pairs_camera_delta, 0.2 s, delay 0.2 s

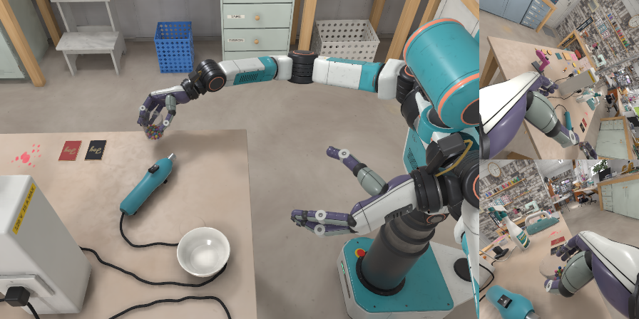R -250 -102 1052, -36 92 -16, -92 -32 23, 52, tips 16 12 123, 20 79 123, 4 79 123, -13 76 119, -28 74 108. L 117 38 563, -76 -36 54, 52 -83 19, 93, tips 15 10 122, 21 -103 119, 4 -105 123, -13 -106 119, -28 -101 98. Camera 1673, 0 -66 -75

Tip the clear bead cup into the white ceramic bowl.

R: position x=+24 y=+14 z=-87 rotation rx=+8.5 ry=-8.6 rz=-2.2 grip=-15 thumb thumb_x=+0 thumb_y=+23 thumb_z=-5 index index_x=+0 index_y=-13 index_z=-1 middle middle_x=+0 middle_y=-9 middle_z=-2 ring ring_x=+0 ring_y=-4 ring_z=-1 little little_x=+0 little_y=+0 little_z=+0 | L: position x=+0 y=+1 z=+0
